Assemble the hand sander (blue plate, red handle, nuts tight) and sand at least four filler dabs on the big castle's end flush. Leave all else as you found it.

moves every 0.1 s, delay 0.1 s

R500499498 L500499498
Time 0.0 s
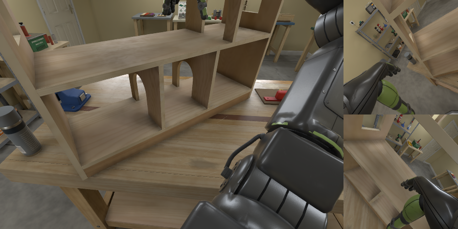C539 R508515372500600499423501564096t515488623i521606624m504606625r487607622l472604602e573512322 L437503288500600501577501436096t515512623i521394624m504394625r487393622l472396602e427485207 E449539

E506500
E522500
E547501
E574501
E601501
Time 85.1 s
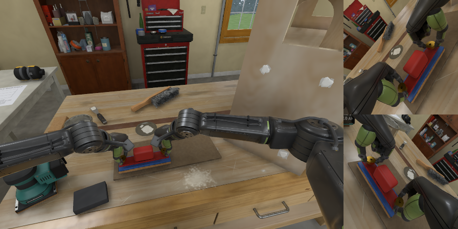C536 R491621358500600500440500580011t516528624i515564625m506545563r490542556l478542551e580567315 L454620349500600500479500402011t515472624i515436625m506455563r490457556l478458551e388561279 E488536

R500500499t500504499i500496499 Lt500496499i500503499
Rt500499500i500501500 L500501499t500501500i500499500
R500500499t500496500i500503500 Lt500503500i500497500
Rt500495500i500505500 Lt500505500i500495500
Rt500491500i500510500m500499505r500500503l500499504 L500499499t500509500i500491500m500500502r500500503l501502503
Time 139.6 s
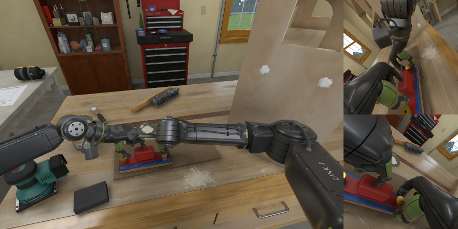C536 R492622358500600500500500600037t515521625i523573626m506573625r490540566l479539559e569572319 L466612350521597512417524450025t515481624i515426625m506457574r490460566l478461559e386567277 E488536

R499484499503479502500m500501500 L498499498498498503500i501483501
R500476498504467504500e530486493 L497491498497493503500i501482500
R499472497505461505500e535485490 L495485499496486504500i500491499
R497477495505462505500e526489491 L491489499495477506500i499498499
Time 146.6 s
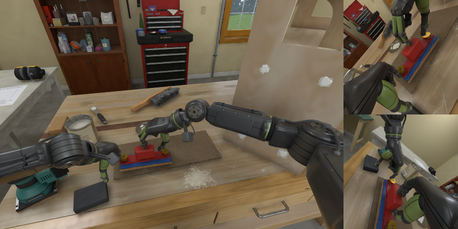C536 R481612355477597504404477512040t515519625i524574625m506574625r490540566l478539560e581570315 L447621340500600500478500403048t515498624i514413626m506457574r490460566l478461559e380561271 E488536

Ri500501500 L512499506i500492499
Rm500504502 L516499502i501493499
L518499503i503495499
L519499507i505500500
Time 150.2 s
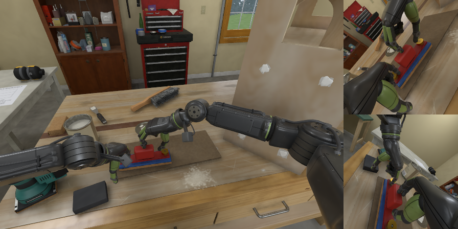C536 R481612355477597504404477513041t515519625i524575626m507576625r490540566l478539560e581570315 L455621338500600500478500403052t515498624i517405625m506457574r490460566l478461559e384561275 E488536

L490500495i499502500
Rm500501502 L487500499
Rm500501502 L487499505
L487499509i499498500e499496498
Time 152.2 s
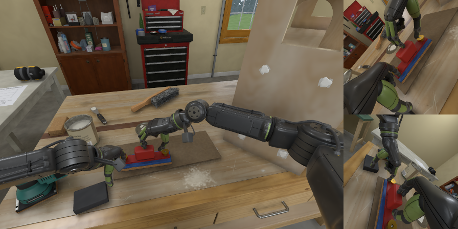C536 R481612355477597504404477513041t515519625i524574625m506576625r490540566l478539560e581570315 L451622336501600500477500403050t515498624i516411625m506457574r490460566l478461559e381562272 E488536

L487499510i498496500
L495499513i498495500
L503499513i499499500e507498509
Ri500501500 L507499510i500498500e509498511
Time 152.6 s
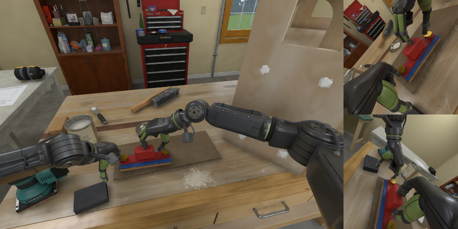C536 R481612355477597504404477513040t515519625i524573625m506575625r490540566l478539560e581570315 L446622341500600500478500403051t515498624i514409626m506457574r490460566l478461559e380562271 E488536

L513499504i501499500e509498511
Rm501500502 L518500498
Ri500502501 L523499495i503500500
L523499492i504503501
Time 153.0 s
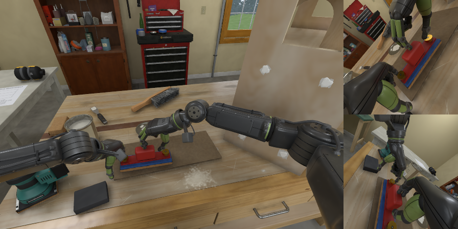C536 R481612355477597504404477512039t515519625i524574625m507573625r490540566l478539560e582570315 L452622343500600500479500402053t514498624i512404625m506457574r490460566l478461559e384561275 E488536

L515500488i504506501
Ri500499500 L506500486i503507501
Rm499501502 L498499486i500502500
L493499488i499500500
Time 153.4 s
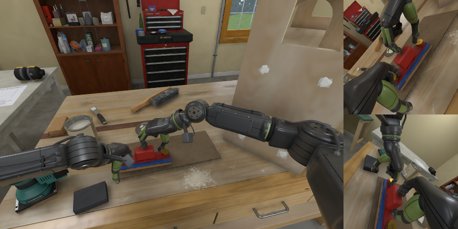C536 R481612355477597504404477512041t515519625i524575626m507574625r490540566l478539560e581570315 L456622338500600500478500403051t515498624i517409625m506457574r490460566l478461559e385562276 E488536

L487500494
L483500500
Ri500500499 L479500504i498500500
L478501508
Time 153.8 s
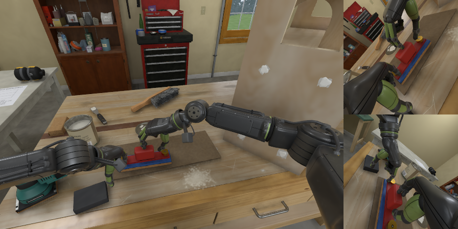C536 R481612355477597504404477512041t515519625i524574626m506576626r490540566l478539560e581570315 L451622337501600500476500403049t515498624i518411626m506457574r490460566l478461559e381562273 E488536

L485501511i497495499
Rm500500501 L493500514i497493499
L502499513i499497499e507497509
L507498510e509497511
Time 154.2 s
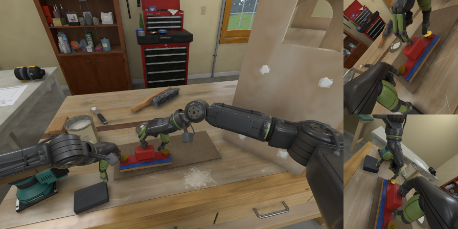C536 R481612355477597504404477512040t515519625i524574625m506574625r490540566l478539560e581570315 L447622341501600500477500403051t515498624i514408625m506457574r490460566l478461559e380562271 E488536

L513499504i501501500e508499510
L517500500
L520499503i503500501
L518499510
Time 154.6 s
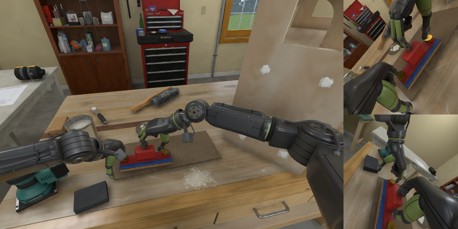C536 R481612355477597504403477512040t515519625i524574625m506573625r490540566l478539560e582570315 L451622344500600500478500402053t515498624i512404624m506457574r490460566l478461559e384561275 E488536

L510500516i504505502
Rm500502503 L500500518i501502500
L496499512i499500500
hold
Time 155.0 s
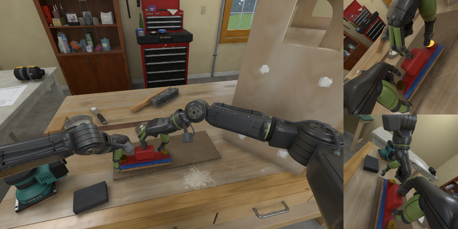C536 R481612355477597504404477512041t515519625i524574625m506575625r490540566l478539560e581570315 L454622350500600500478500403050t515498624i516409626m506457574r490460566l478461559e388561280 E488536

Rm500501502 L499499500
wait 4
L499500500
hold
L500500500
hold
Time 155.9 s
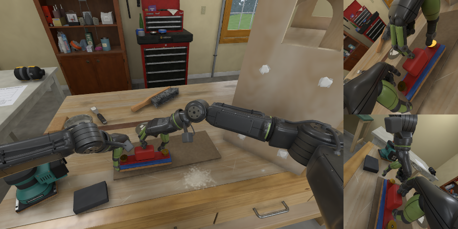C536 R481612355477597504404477512041t515519625i524574625m506575625r490540566l478539560e581570315 L454622351500600500477500403051t515498624i515408626m506457574r490460566l478461559e388562280 E488536

hold
Li501499500m500500501
Lt500503500i502496500m499499512
Lt500508500i505491500m498490532
Rm500501501 Lt501512499i506492500m499462546
Lt501510498i507491498m501441537
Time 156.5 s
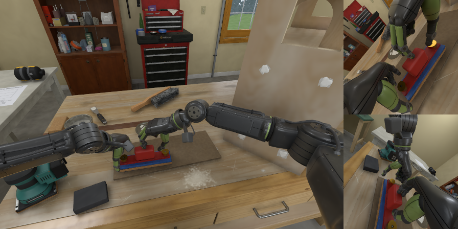C536 R481612355477597504404477512041t515519625i524574625m506575625r490540566l478539560e581570315 L454622351500600500477500403057t514502625i517403626m506456588r490460566l478461559e389562280 E488536

Lm502455519
Lt500503499m501467506
Rm500500502 Lm500487499
Ri500500501 L500499499
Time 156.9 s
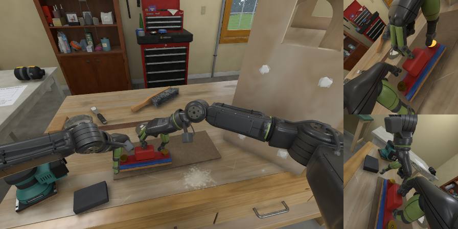C536 R481612355477597504404477512041t515519625i524574625m506575625r490540566l478539560e581570315 L454622351500600500477500403096t515512623i523398625m506401626r490460566l478461559e389562280 E488536

hold
L499499499500497500500t500483502i500508500m500513500
L500499500500493500500t500482502i500510500m500513501
L501499499500487500500t500485501m500513500
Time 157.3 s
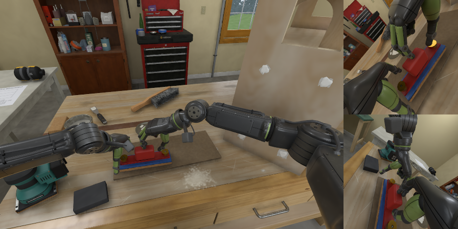C536 R481612355477597504404477512041t515519625i524574626m506575625r490540566l478539560e581570315 L454622351500600500479500402096t515509623i524399626m506397625r490460566l478461559e389562280 E488536

L500499499500481501500t500489500i500509499m500512500
L501499499500477501500t500488500i500511500m500512500e511499510
L501498499500475500500t500487500i500511500m500512500
Ri500500499 L501498500500475500500t500489500i500512500m500512500
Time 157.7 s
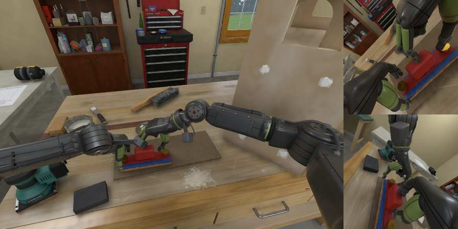C536 R481612355477597504404477512040t515519625i524574626m506575625r490540566l478539560e581570315 L454622351500600500505500400061t515490625i523414625m506415625r490460566l478461559e392562283 E488536

L500499500500475500500t500492500i500512500m500511500
L500499499500478501500t500497499i500502499m500503499
L500499499500484501500i500503500m500503500
Ri500500501 L500499499500489500500t500496499i500504499m500503499
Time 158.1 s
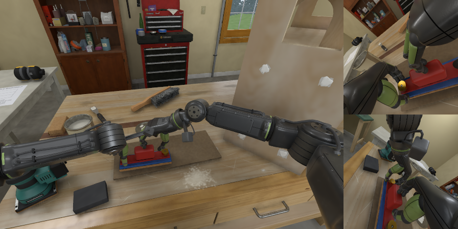C536 R481612355477597504404477512040t515519625i524574625m506575625r490540566l478539560e581570315 L454621351500600500540500409037t515479625i523427625m506427625r490460566l478461559e399563288 E488536

L500500499500495500500t501487497i499509499m500508498r500499498l501499498
Lt500497500i500504500m500504500r500500501l501500500
Lt500499501i500499501m500503501r500500501
Lt499502502i501497501m500497501
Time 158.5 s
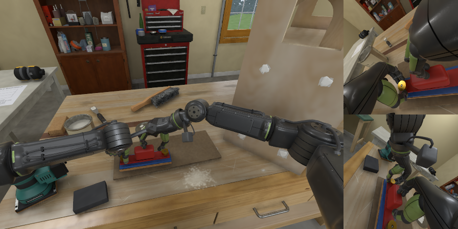C536 R481612355477597504404477512040t515519625i524574626m506575625r490540566l478539560e581570315 L454621351500600500550500413024t516471622i523431625m506432624r490459565l479461558e401564289 E488536

Lt500499501
Lt500496500
L500499500t500495500i500499500
hold
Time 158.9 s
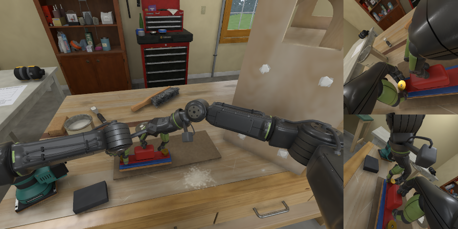C536 R481612355477597504404477512041t515519625i524574626m506575625r490540566l478539560e581570315 L454621350500600500549500413027t515471624i524429626m506429625r490460566l479461559e401564289 E488536

Ri500500499 Lt500497500
Rm499500501 Lt500500499i500502500
Lt500493498i499505499m500504499r500500499l500500499
Lt501485495i499509498m500508498r500500497l500500498
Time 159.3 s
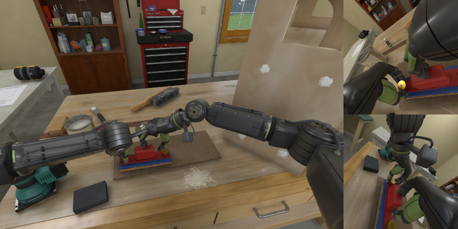C536 R481612355477597504404477512041t515519625i524574625m506575625r490540566l478539560e581570315 L454621351500600500549500413025t515469624i524429626m506429625r490460566l479461559e401564289 E488536

Ri500500501 Lt502477492i499512497m500511497l500500497
Rm500499502 Lm500509497r500500497
Lm500509497r500500497l501499497
Lr500500497
Lr500500497l501499498
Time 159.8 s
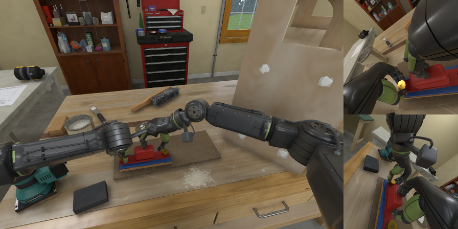C536 R481612355477597504404477512040t515519625i524574626m506575625r490540566l478539560e581570315 L454621351500600500549500413019t515466624i524432625m506432625r490460562l479461556e401564289 E488536

L499499500500505500500r500500497l500500498e495496497
L499499500500515500500e489495493
L499499500500528500500t503478492r500499497l500500498
Ri500500499m501499501 L499499499500541499500
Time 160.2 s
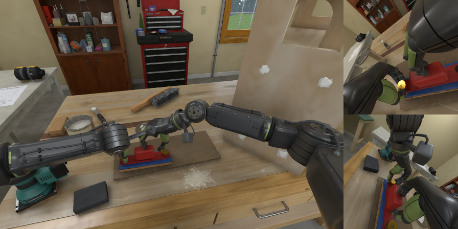C536 R481612355477597504404477512040t515519625i524574626m506575625r490540566l478539560e581570315 L454622351500600500540500408019t516466624i524433625m506433624r490460559l479460553e399563288 E488536

L499499499500548499500e472494478
L500500499500546499500t500479492r499499499l500499499e480491483
L501500499500542499500e488488490
Ri500500501 L501500500500537499500
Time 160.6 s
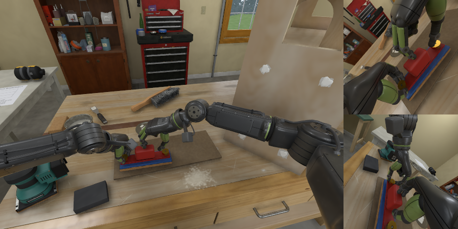C536 R481612355477597504404477512040t515519625i524574625m506574625r490540566l478539560e582570315 L454622350500600500478499402018t519466624i524432625m505433624r490459557l479460552e389561280 E488536

Rm500501502 L501499499500530499500t497479491r500498499l500499499
L501499500500519499500t495480492
L501499500
Rm500501502 L501499500501502500500
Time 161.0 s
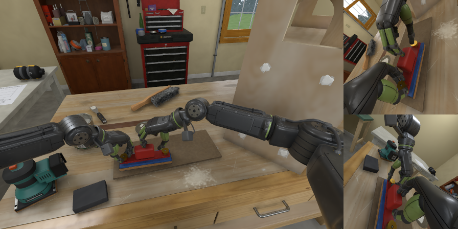C536 R481611355477597504404477512040t515519625i524575626m507574625r490540566l478539560e581569315 L454620350500600499439500421017t520465623i524433625m505433624r490457556l478458551e387558278 E488536

hold
Lt496483493i499507498m501508497
Ri500499499m500501502 Lt498493498i499503499m500503499
Lt500501500i500499500m500499500
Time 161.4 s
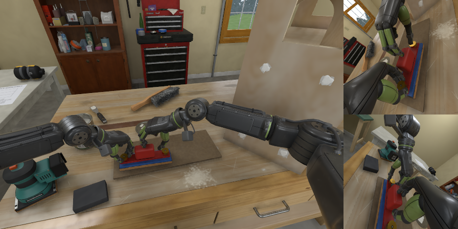C536 R481611355477597504404477512040t515519625i524575626m506574625r490540566l478539560e581570315 L454620350501600500438501422017t519465624i524434625m506433624r490457556l478458550e387558278 E488536

Lt500502500i500497500m500497500
Ri500501500 Lt500504500i500495500m500495500
hold
Rm500501502 Lm500499500
